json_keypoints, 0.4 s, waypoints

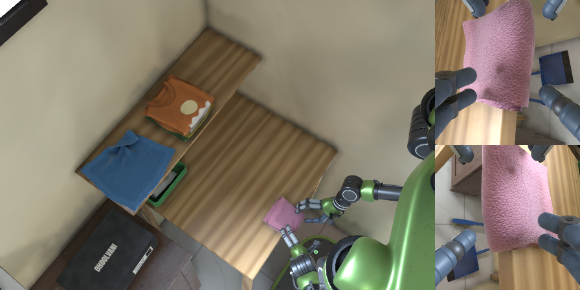R 270 -73 819, 65 53 -55, 64 1 77, 60, tips 0 -40 146, 12 37 147, -12 37 147. L 270 24 819, 65 -53 -54, -64 0 -77, 61, tips 0 40 145, 12 -38 147, -12 -38 147. Base. Camera 188 499 2493, 29 -34 -90, -81 -58 -4
{"right": {"points": [192.6, -136.9, 884.2, 244.7, -73.3, 788.1, 296.0, -72.9, 849.4], "thumb": [0.0, -39.6, 145.6], "index": [11.5, 37.4, 146.7], "middle": [-11.5, 37.5, 146.6]}, "left": {"points": [191.7, 87.6, 884.2, 244.5, 24.1, 788.4, 295.9, 24.3, 850.3], "thumb": [0.0, 39.9, 145.1], "index": [11.5, -37.7, 146.6], "middle": [-11.5, -37.7, 146.7]}, "base": [0.0, 0.0, 0.000]}

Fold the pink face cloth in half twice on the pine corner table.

{"right": {"points": [195.7, -133.5, 873.7, 253.1, -69.0, 781.1, 301.0, -69.1, 845.7], "thumb": [0.0, -39.8, 145.5], "index": [11.5, 37.7, 146.7], "middle": [-11.5, 38.4, 146.6]}, "left": {"points": [194.4, 88.1, 875.4, 251.7, 25.0, 781.8, 300.2, 24.9, 846.3], "thumb": [0.0, 39.7, 145.1], "index": [11.5, -38.4, 146.6], "middle": [-11.5, -38.4, 146.7]}}
